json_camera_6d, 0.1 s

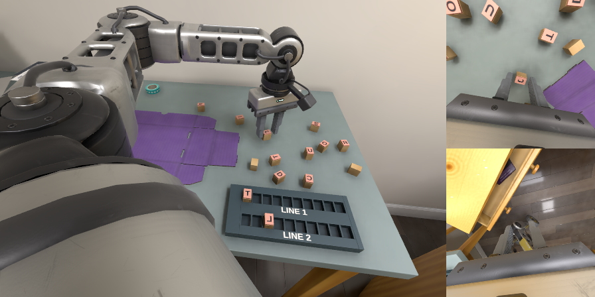R 403 367 23, 0 70 71, -12 71 -69, 34. L 117 -48 543, 0 70 72, -94 25 -24, 34. Base. Head 54 46. Camera 385, 0 -70 -72
{"right": {"position": [0.403, 0.367, 0.023], "rotation": [0.993, 0.087, -0.084, -0.120, 0.710, -0.694], "gripper": 0.034}, "left": {"position": [0.117, -0.048, 0.543], "rotation": [0.351, 0.670, -0.655, -0.936, 0.252, -0.245], "gripper": 0.034}, "base": [0.000, 0.000, 0.000], "head": [0.947, 0.799]}

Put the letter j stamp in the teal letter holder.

{"right": {"position": [0.403, 0.367, 0.023], "rotation": [0.993, 0.087, -0.084, -0.121, 0.710, -0.694], "gripper": 0.034}, "left": {"position": [0.117, -0.045, 0.546], "rotation": [0.351, 0.670, -0.654, -0.936, 0.251, -0.245], "gripper": 0.000}, "base": [0.000, 0.000, -0.001], "head": [0.946, 0.799]}
